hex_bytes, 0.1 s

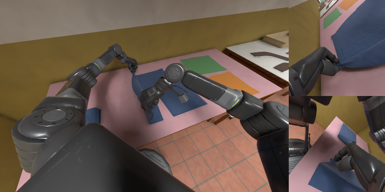R 24 429 245, 1 100 0, -95 1 -30, 0, tips 14 38 124, 21 51 126, 6 51 127, -13 47 122, -28 49 109. L -92 516 658, 1 100 0, -91 1 -41, 1, tips 16 -35 125, 22 -51 126, 4 -51 125, -13 -47 122, -28 -49 110. Base. Head 32 52. Camera 1411, 0 79 61, 100 0 0

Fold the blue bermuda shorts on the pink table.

7FD7E9804800800800FFF8008008008008008008008008008008008008008008008007E98067F07F87FDFFF8008008008008008008008008008008008008008008008D6755800800800
